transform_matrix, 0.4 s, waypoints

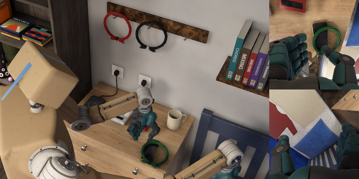R 663 -242 257, 0 0 -100, 0 100 0, 156, tips 0 -96 181, 43 93 184, 14 93 184, -14 93 184, -43 93 184. L 527 250 129, 7 -1 -100, 75 -66 6, 42, tips 0 35 180, 43 -32 184, 14 -32 184, -14 -32 184, -43 -32 184. Camera 44 -884 1542, 25 70 -67, 95 -31 4
right matrix: -1.000 0.000 -0.002 0.663 0.000 1.000 -0.002 -0.242 0.002 -0.002 -1.000 0.257; gripper: 0.156; thumb: 0.000 -0.096 0.181; index: 0.043 0.093 0.184; middle: 0.014 0.093 0.184; ring: -0.014 0.093 0.184; little: -0.043 0.093 0.184
left matrix: 0.657 0.751 0.067 0.527 0.753 -0.658 -0.011 0.250 0.036 0.058 -0.998 0.129; gripper: 0.042; thumb: 0.000 0.035 0.180; index: 0.043 -0.032 0.184; middle: 0.014 -0.032 0.184; ring: -0.014 -0.032 0.184; little: -0.043 -0.032 0.184

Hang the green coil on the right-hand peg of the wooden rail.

right matrix: -1.000 0.000 -0.002 0.662 0.000 1.000 -0.003 -0.242 0.002 -0.003 -1.000 0.258
left matrix: 0.660 0.749 0.053 0.525 0.751 -0.659 -0.034 0.243 0.010 0.062 -0.998 0.124; thumb: 0.000 0.036 0.180
